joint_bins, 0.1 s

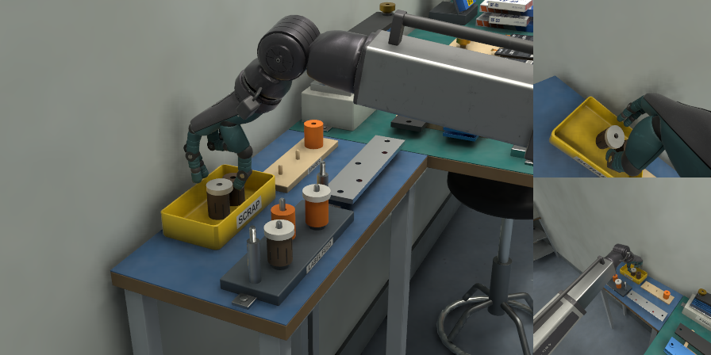R joints -24 99 189 -5 -62 8, 758 315 65, 0 0 -100, 96 29 0, 50, tips 15 15 122, 24 80 123, 6 80 123, -8 32 78, -18 32 70. Torso joints 465. Base. Camera -22 962 575, 65 -61 -45, -70 -71 -4

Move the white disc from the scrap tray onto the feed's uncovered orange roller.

128 127 127 128 129 128 137 128 128 128 128 128 128 128 128 128 128 128 128 128 128 128 128 128 128 128
